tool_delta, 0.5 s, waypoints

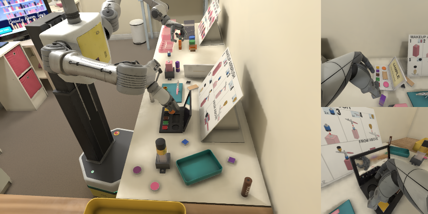R 6 737 889, 45 86 23, 45 1 -89, 27, tips 15 21 122, 17 81 124, 7 47 80, -11 43 71. L 62 579 1341, 7 82 -57, -99 0 -12, 16, tips 16 -28 122, 18 -73 123, 7 -47 80, -11 -44 71. Base. Camera 778, -7 64 77, 99 10 0

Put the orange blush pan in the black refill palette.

R500502500500500500501t500500500i500500500m500500500r500500500 L500500500500500500501t500501500i500501500m500500500r500500499 B500500500
